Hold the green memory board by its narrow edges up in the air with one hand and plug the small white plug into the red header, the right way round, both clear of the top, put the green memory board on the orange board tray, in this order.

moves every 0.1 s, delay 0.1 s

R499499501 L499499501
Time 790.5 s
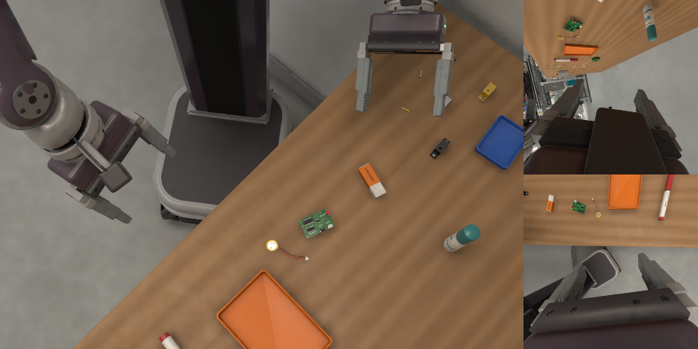C570 R456663305533594491447511416094e427552348 L542663331491545411590465474094e573573382

R499502501 L499502501
R499509501e500509500 L499508501e500509500
R499517501e500518500 L499517500e500518500
R499523501e500524499 L499523500e501525500
R499525500e500524498 L499524501e502526500
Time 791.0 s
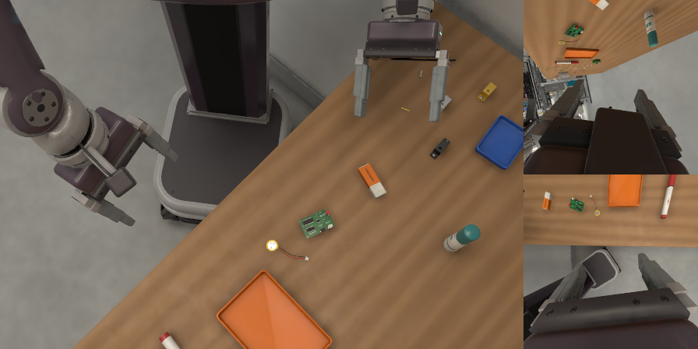C570 R456670306533594491446511416094e427558348 L542670331491545411590465474094e574580382

R499523500e500523499 L499523501e501524500
R499521501e500522500 L500521501e499522500
R499518501e500520502 L499517501e498517500
R499511501e499513503 L499510501e497510500
hold
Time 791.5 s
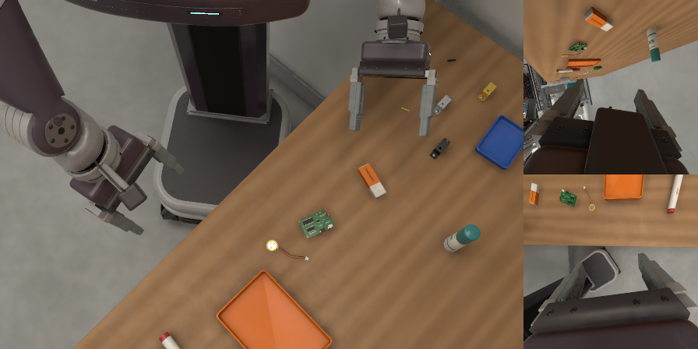C570 R456681305533594491446511416094e427568347 L542680331491545411590465474094e574590382

hold
hold
hold
hold
L498500498502501498460
L497501495504503496460
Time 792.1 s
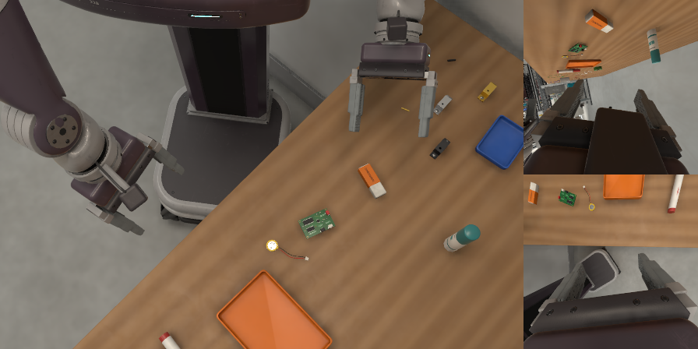C570 R456681306533594491447511416094e427569348 L542680331491545411590465473094e573591382

L495503490508506492460
L494504487510508489469
Re500500499 L495503491507506492500e478483476
Le477489495
Le479492505
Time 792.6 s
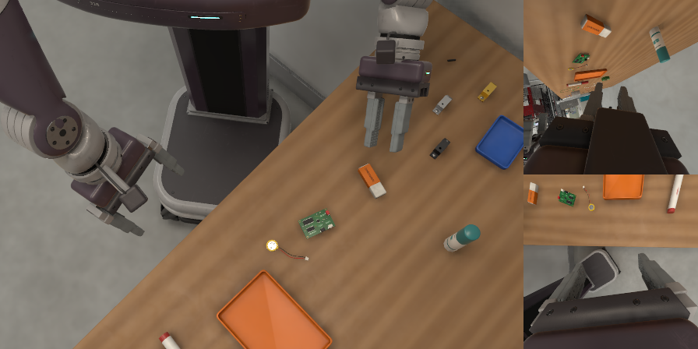C570 R456681305533594491446511416094e427569348 L540682326490557419581458460030e565583369

L500498502
Le473492507
hold
R499499500500500500460 L498499500501501500500
R501500500500499499500 L495502492507505494500
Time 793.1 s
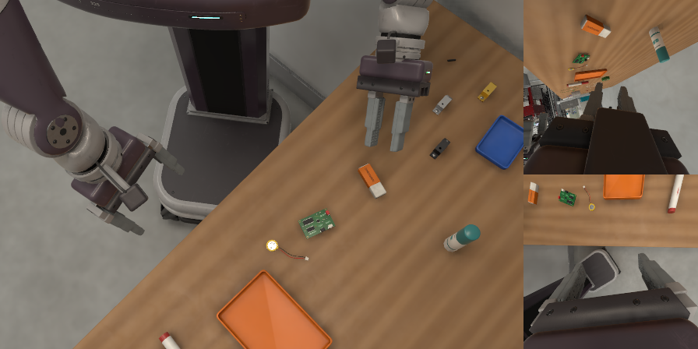C570 R456681305533594491446511416076e427569348 L541682326489558419581458459030e565582369

R505502501499497498500 L493507482515511485500
R512504499499493497500 L491508475519515480500
R519505498499490496500 L489508472520516480500
R526507498498487494500 L489508470520516480500
R531509498497485493500 L490508469520516480500
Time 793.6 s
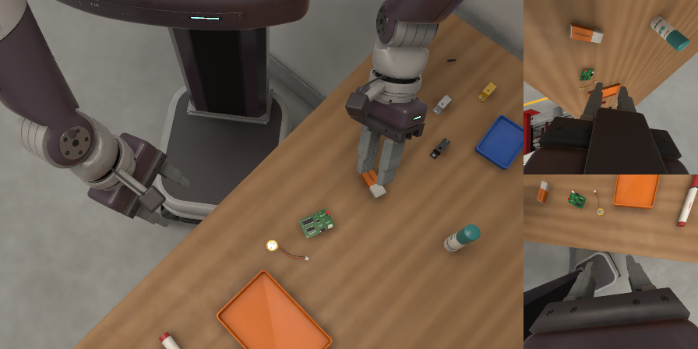C570 R465683304540592494460512409054e430574345 L537687313495583445551455427030e540570345

R534510499497483492500 L488507467521517480500
R535509499497482491500 L486507463521517481500
R534509499497482491500 L485508459519517483500
R534510498497483492500 L484508457518517486500
R535510498497482492500 L482510452518519490500e478514450
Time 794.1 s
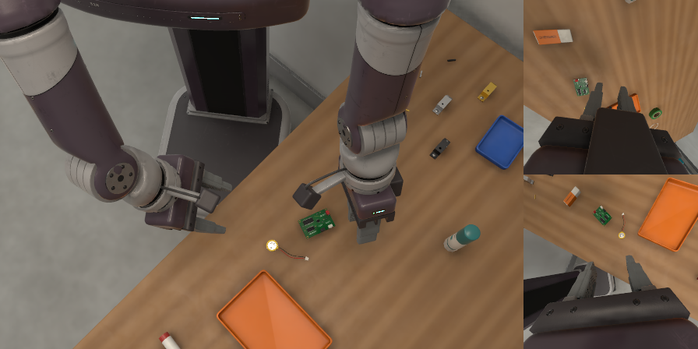C570 R484689303552585505493511401054e437586340 L532691294512596474515473405030e520569329

R535510499497482491500 L478515447519522493500e477529457
R535509500497482491500 L469519437521527498500e479542460
R533509500497483491500 L456523433524532506500
R532509499497483491500e514534493 L443524433526536515500e485569471
R531510498497484492500 L436527438524536524500
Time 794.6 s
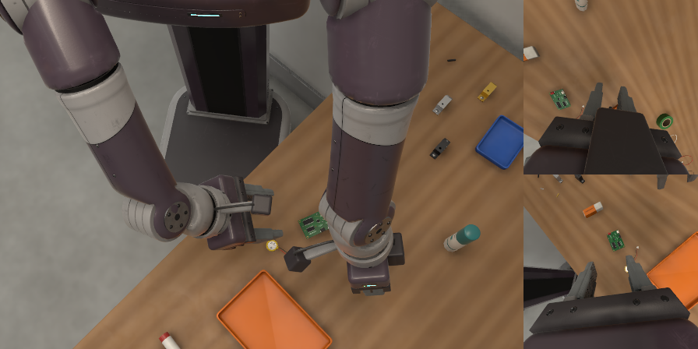C570 R502695302560578520527505404054e446601334 L533693273524596487490489401030e515578316

R526515500498487494500 L444521453518530528500
R520517500498491495500 L474506475510516524500
R513519505498496497500 L496501493e522534506
R507514505 Le523531510
R502508503 L501498499507501519500e523532512
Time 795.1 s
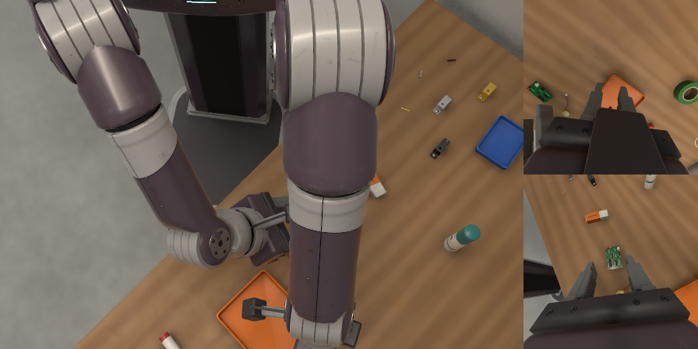C570 R512703302561575528541501409054e451615333 L519700260513599494464500407030e509589309

Le522532511
Le522532511
Le522532511
Le522532511
Le522532511
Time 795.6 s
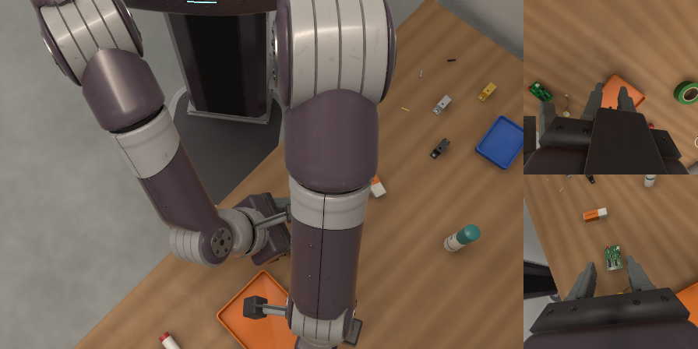C570 R512705302561574527540500409054e451617333 L519700260513599494464499407030e510589309

L499498497e522532511
Le522532511
Le522532511
Le522532511
Le522532511
Le522532511
Le522532511
Le522532511
R499498502 Le522532511
R498497502 Le522532511
Le522532511
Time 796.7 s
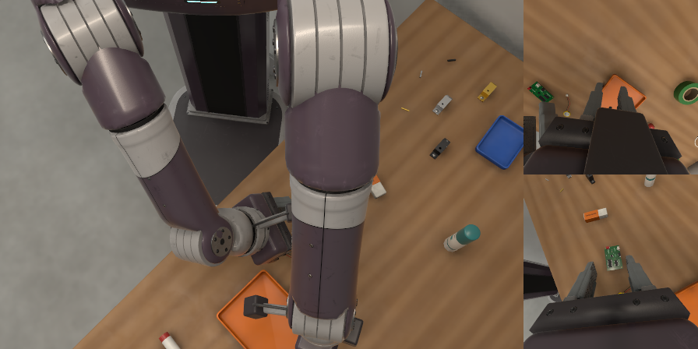C570 R512704303561574527540500409054e451617333 L519699261513599494464499407030e510589309

R499499502 Le522532511
Le522532511
Le522532511
Le522532511
Le522532511
Le523518499
Le523518499
R500500501 L499499501500500500500
R501503501
R503507502
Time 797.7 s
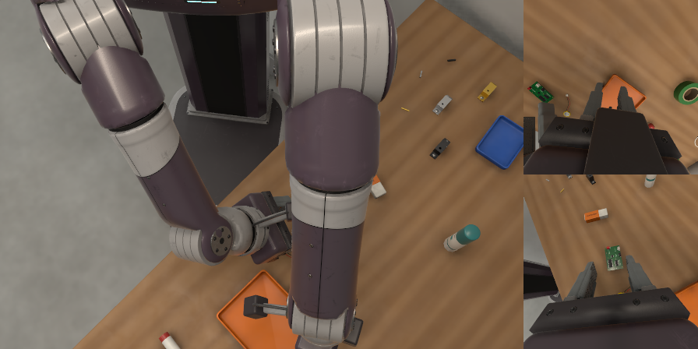C570 R512704303561574527540500409054e451616333 L519700261513599494464499407030e510589309

R505511501500499499500
R506514502
R505513502
R503510502
R502507502
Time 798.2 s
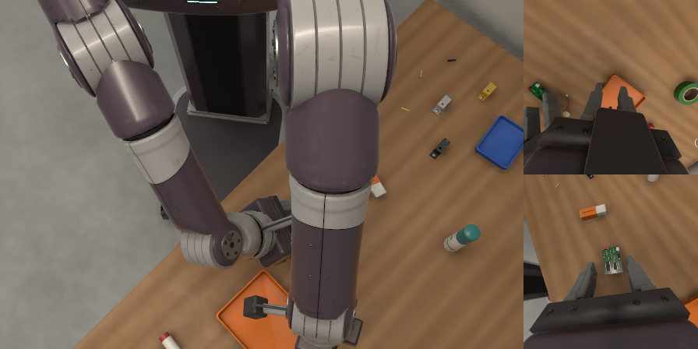C570 R515711303561574528542500409054e452626334 L519700261513599494464499407030e510589309

R501504501
R500502501
hold
hold
R499499501500500500460
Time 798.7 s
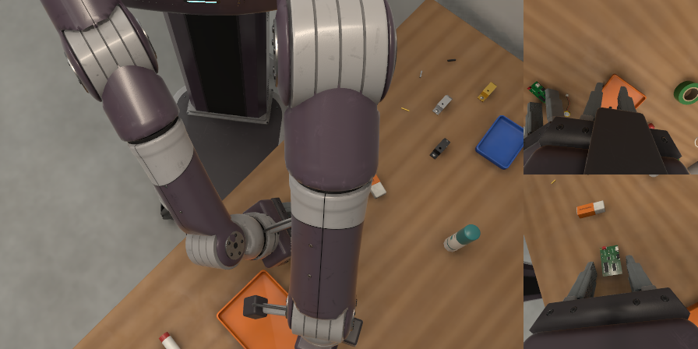C570 R516713303561574528541500409054e452628334 L519700261513599494464499407030e510589309

R499499501500500500460
R499499502500500500460
R499499502500500500490
R499499502500500500490
R499499501500500500490
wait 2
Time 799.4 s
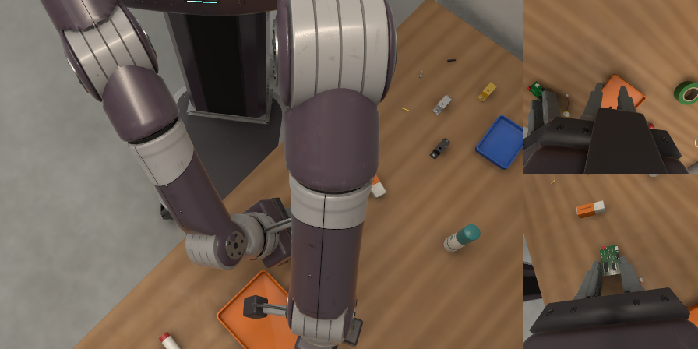C570 R516713303561574528541500409034e452628334 L519700261513599494464499407030e510589309

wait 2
R498494502
R496488502
R493478501499500500500
R489469501498499500500
R478464498494498500500
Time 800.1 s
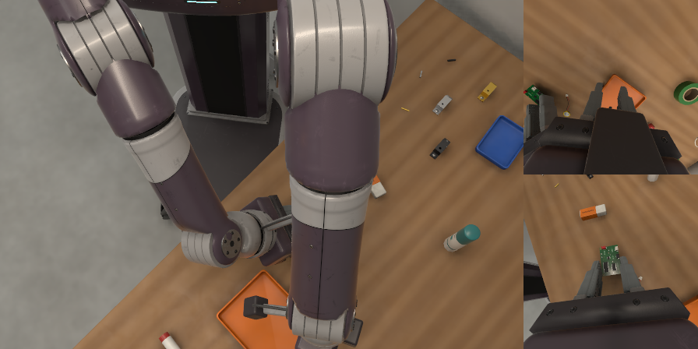C570 R514707303562574527541499409034e451617333 L519700260513599494464499407030e510589309

R466465495489497500500
R459466491486497499500
R456468488485496499500
R456469484485496500500
R458471479485496500500
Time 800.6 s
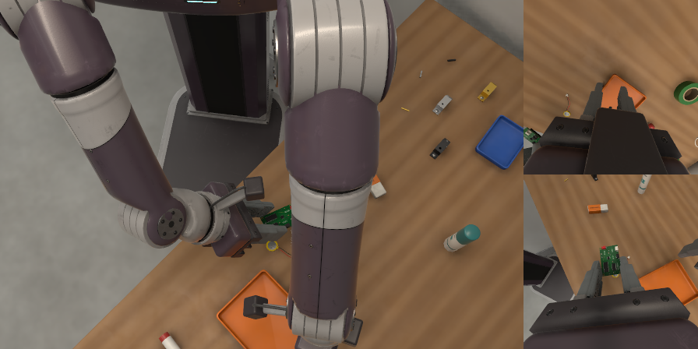C570 R495689298562577512545477413034e439593335 L519700261513599494464499407030e510589309

R460473473486496500500
R461475469487497499500
R462476467488497499500
R464477467488497499500
R469480471489498500500
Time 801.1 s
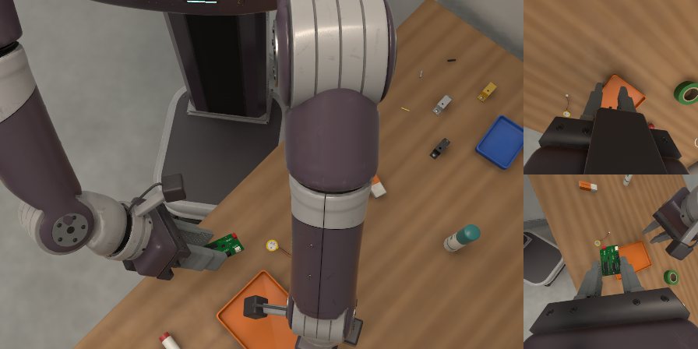C570 R474676282563578497549457424034e426585334 L519700261513599494464499407030e510589309

R475483476491499500500
R483488484494499500500
R490492491496499500500
R495496496
hold
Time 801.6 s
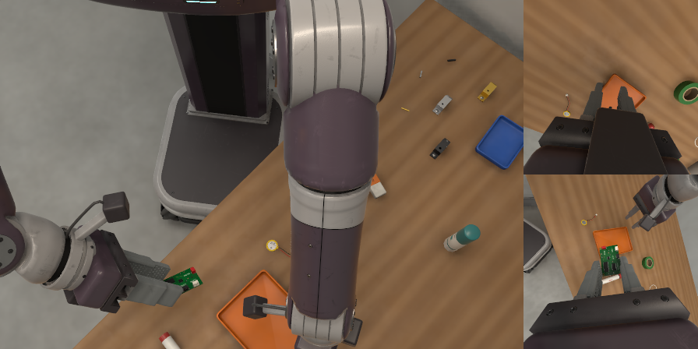C570 R465670272563576489551448431034e421584334 L519700261513599494464499407030e510589309

hold
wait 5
L500498501
L502498500499499499500
L505498498497498498500
L509497495495497496500
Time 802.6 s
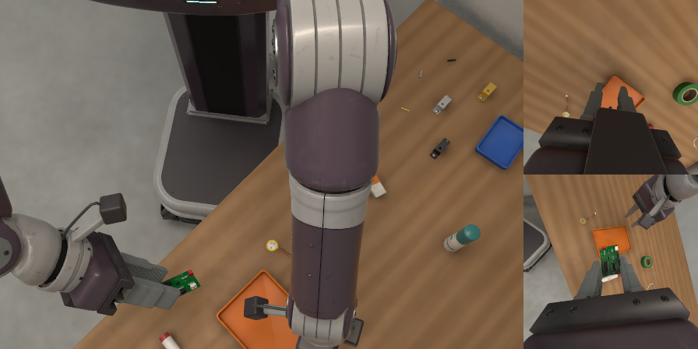C570 R464670272563576489551448431034e421584334 L520699260515599492465498406030e510588309

L512496491493496495500
L513495488490495495500
L512494486488495496500
L510492484487495497500
L506491484485496499500
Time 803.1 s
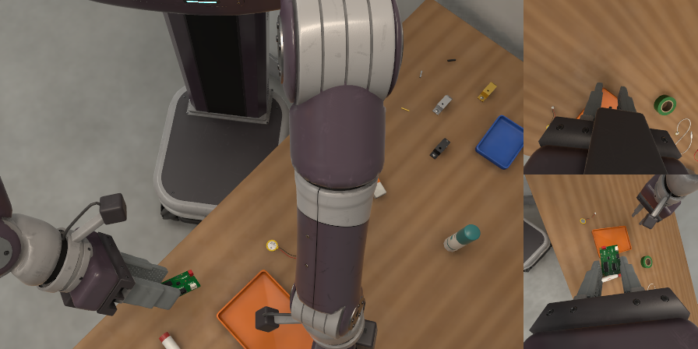C570 R464670272563576489551448431034e421584334 L527697253523594477473483405030e511587309

L501491484484497502500e502499506
L493493487486499505500
L484495491489502507500
L476496495491506508500
L471502502495508509500
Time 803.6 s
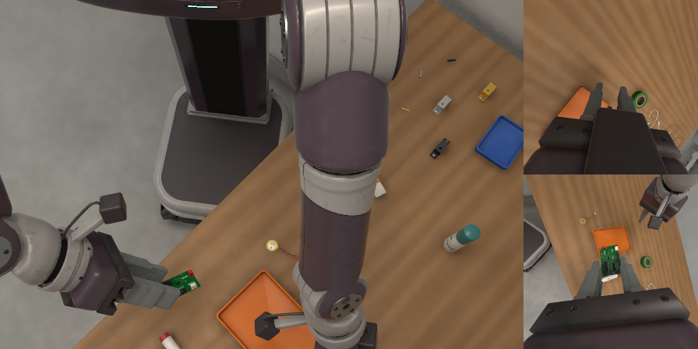C570 R464669272563576489551448432034e421585334 L523695246516589457476462411030e511586312

L468505511499509511500
L468507521503509511500e498501507
Re500498497 L470510530507509510500e498500507
R500499502 L474513539511507509500e498503509
L480512542513506507500
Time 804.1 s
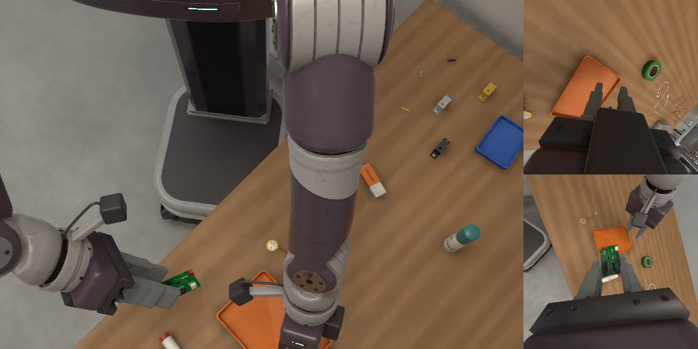C570 R464669272563576489551448431034e421585334 L507698255493591460469460414030e510587316

L487514546515505504500
L493511544515504501500
L499512544515503499500
L504509540514501497500
L507507536512501495500
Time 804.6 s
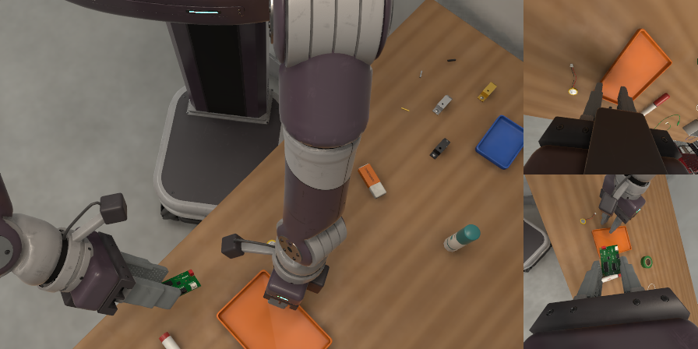C570 R465670272563576489551448431034e421585334 L502705278488598486465482408030e509585316

L508506531510501494500
L508504524508500495500
L507503517505500496500
L504501511503500497500
L501500506
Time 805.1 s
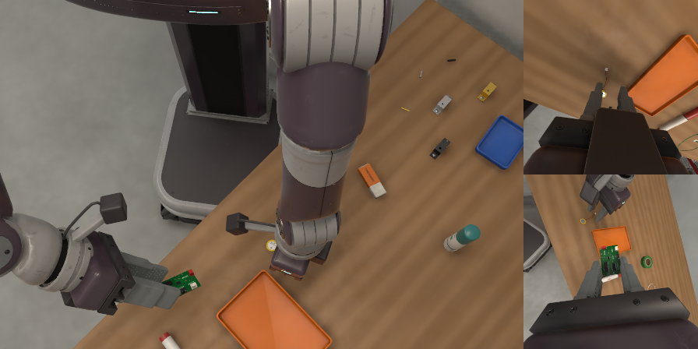C570 R465670272563576489551448431034e421585334 L507707291496600501463499407030e508584315

L500499502
hold
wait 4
L499499502
hold
hold
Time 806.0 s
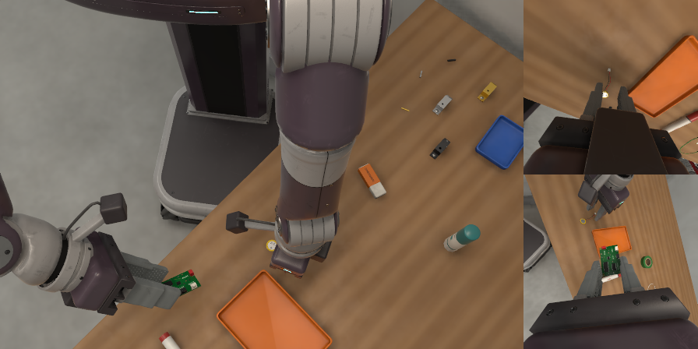C570 R465670272563576489551448431034e421585334 L507707292497600501463500407030e508584315

L502503502
L505509502
L507514503
L507517503
L505514502
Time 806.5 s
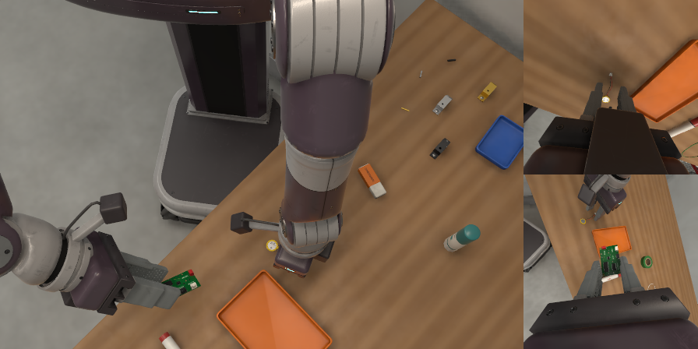C570 R464670272563576489551448431034e421585334 L508711292497600501463500407030e510587313

L502508502
L500505502
L500503501
L500501500
hold
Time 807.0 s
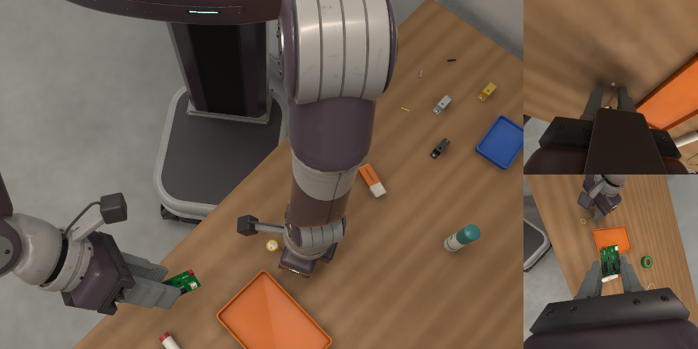C570 R464669272563576489551448432034e421585334 L510716293497600501463500407030e511592312

hold
hold
hold
L500499500
L500498499
L500499500
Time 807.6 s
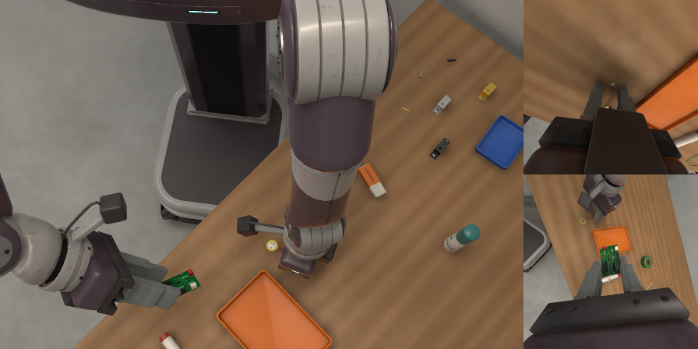C570 R464670272563576489551448431034e421585334 L510716292497600501463500407030e511592312

L500500501
hold
hold
L499500501
hold
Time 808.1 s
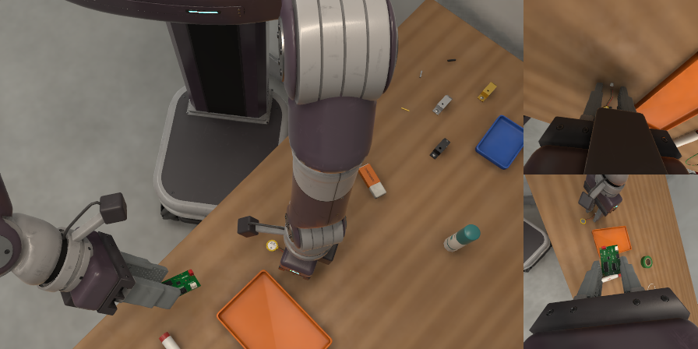C570 R464670272563576489551448431034e421585334 L510716292497600501463500407030e511592312

hold
L499500501500500500470
hold
hold
hold
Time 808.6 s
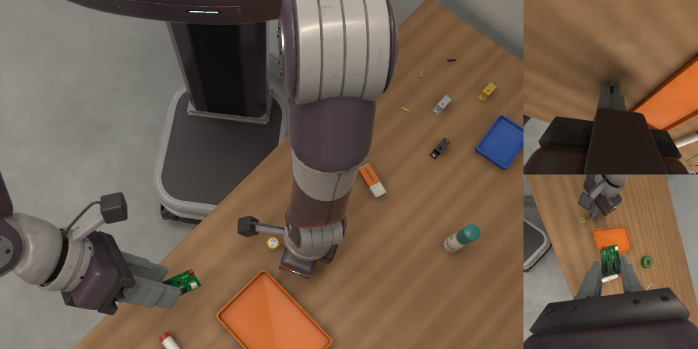C570 R465670272563576489551448432034e421585334 L510716292497600501463500407005e511592312

L499497500
L499492501
L496483503
L492474504
L487465506500502500500
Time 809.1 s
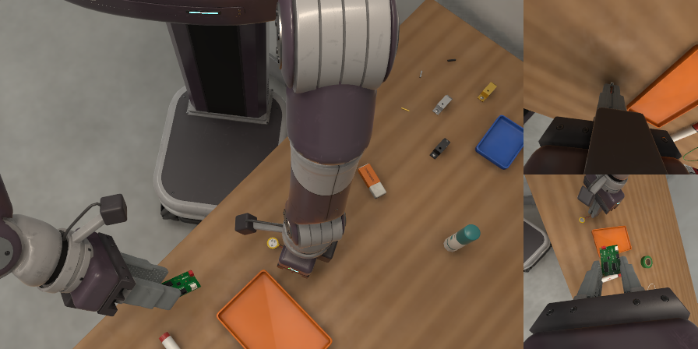C570 R465670272563576489551448431034e421585334 L509711293497600501463500407005e510589313

L482457508500504499500
L482459507499511496500
L486471503498522492500
L490483499497530490500
L492489497496533489500
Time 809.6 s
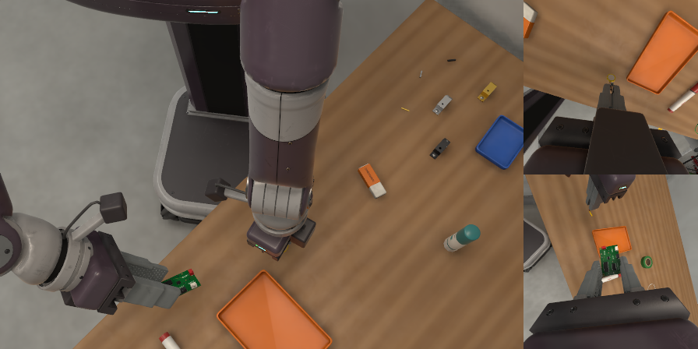C570 R464670272563576489551448432034e421585334 L501693294506600497437502422005e500571323

L492490497496532488500
L492490497496532488500
L492490497496532489500
L492491497496533489500
L492491496495533489500
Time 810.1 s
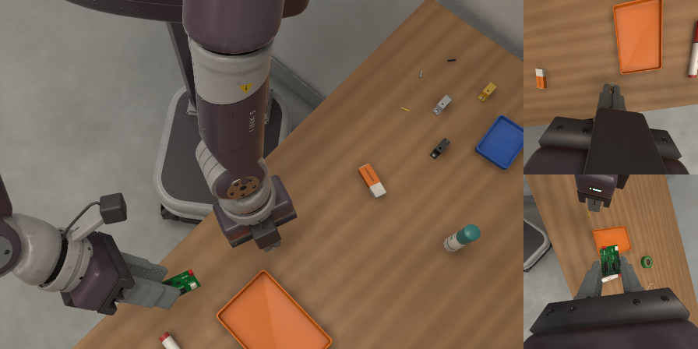C570 R464670272563576489551448431034e421585334 L498689292519597483407513465005e494569328

L492490496495532489500
L492490497496532488500
L492490497496532488500
L491490496496532489500
L491490496496532489500
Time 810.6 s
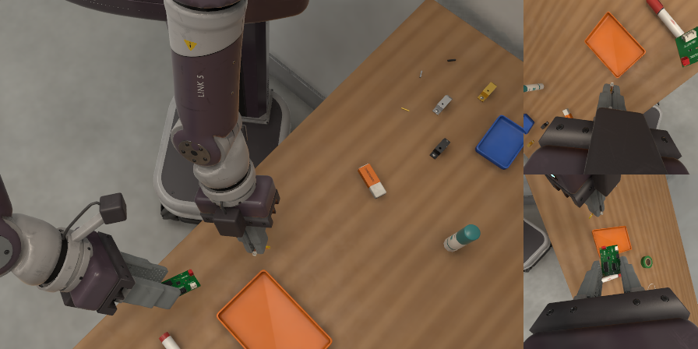C570 R464670272563576489551448431034e421585334 L493683289522589460410534527005e490568339

L490490496495532489500e501499512
L490491497495531490500
L489491497496528491500
L487491495497523492500
L484492494498515495500
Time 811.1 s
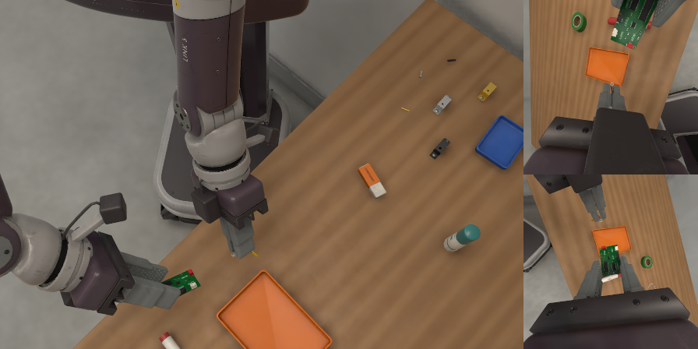C570 R464670272563576489551448431034e421585334 L488679287512583445440550563005e491568344

L480492492499508497500
L480493492
L484495493
L490496496
hold
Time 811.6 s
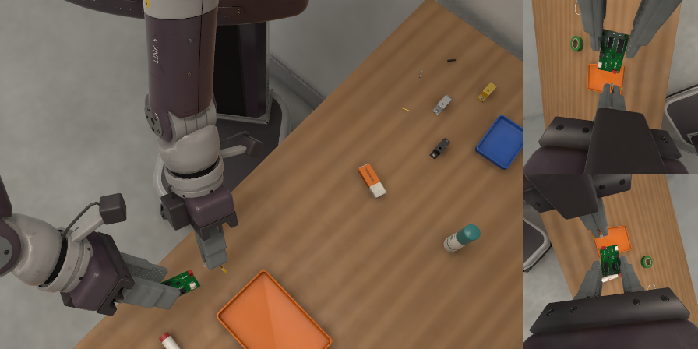C570 R464670272563576489551448431034e421585334 L479676282510582443449553568005e486566343

hold
hold
hold
hold
hold
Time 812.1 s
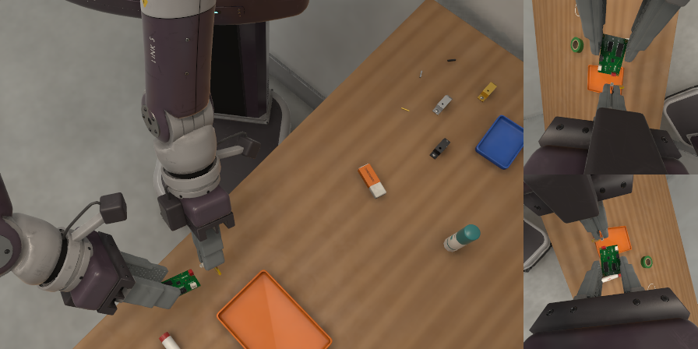C570 R464670272563576489551448431034e421585334 L478676282510582443449553568005e486566343

hold
hold
hold
L499499500500502499500
L498499498
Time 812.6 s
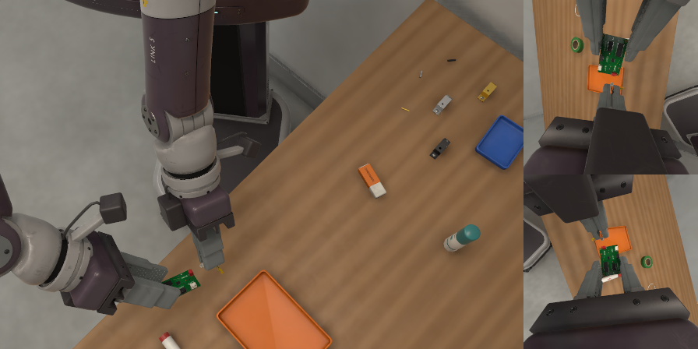C570 R464670272563576489551448431034e421585334 L478676282510582443450553568005e486566343

L497498497501503498500
L496498498501503498500
L496498499
L497498499
hold
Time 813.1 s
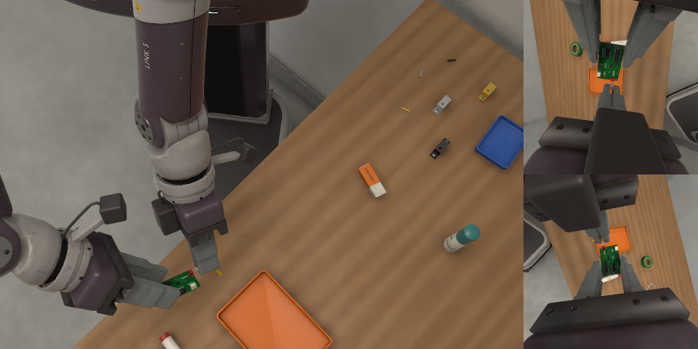C570 R464670272563576489551448431034e421585334 L477675281509582444454553571005e485566342

hold
L500499501
hold
hold
hold
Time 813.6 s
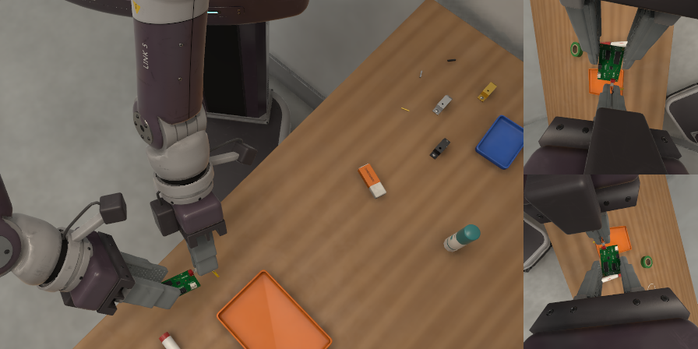C570 R464670272563576489551448431034e421585334 L476675281509582444454553571005e485566342

hold
L500499501500500499500
hold
L499499500
hold
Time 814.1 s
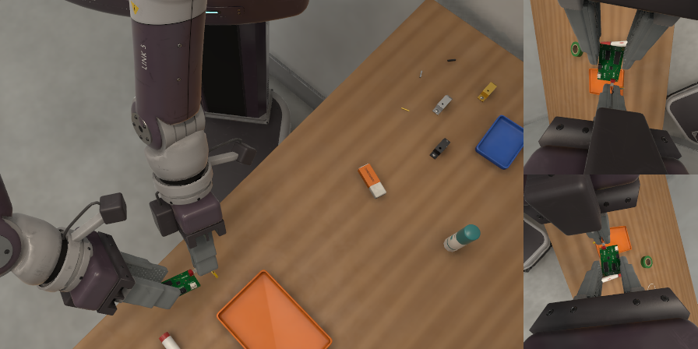C570 R464670272563576489551448431034e421585334 L476675280510582444454554571005e485566342

L499499501
L498499501
hold
L499499500
L498498500
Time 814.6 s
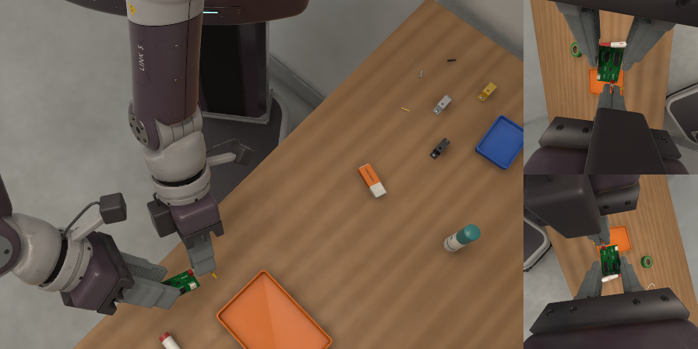C570 R464670272563577488551448432034e421585334 L476675280510582444454554571005e484566342

L498498500
L499499500499501500500
L498499500
R501499502500500499500
hold
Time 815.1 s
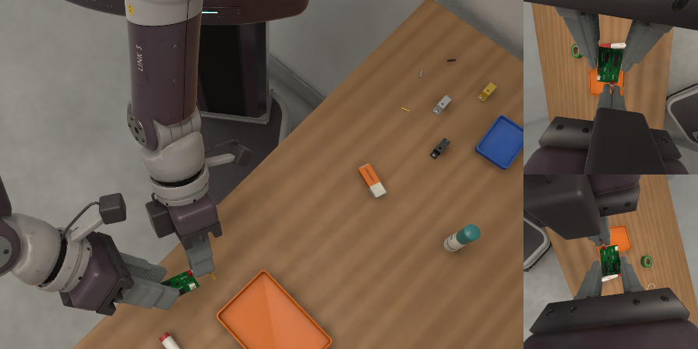C570 R464669272563577488551447432034e421585334 L475675280510582443455554571005e484566342

hold
L497498500
L496498499
L495497498
L494497498
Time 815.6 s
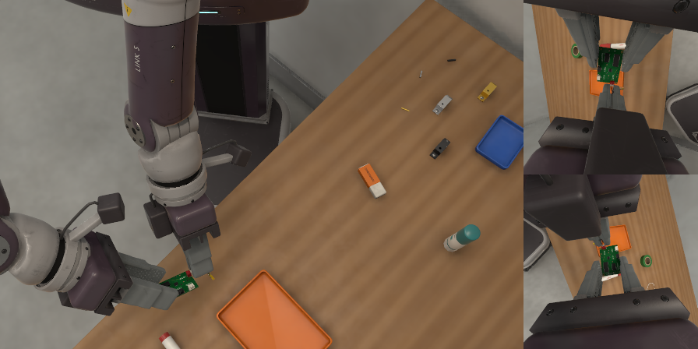C570 R464669271563577488551447432034e421585334 L475675280511582444455554571005e484566341

L493497498
L493497497
L493496497
hold
hold
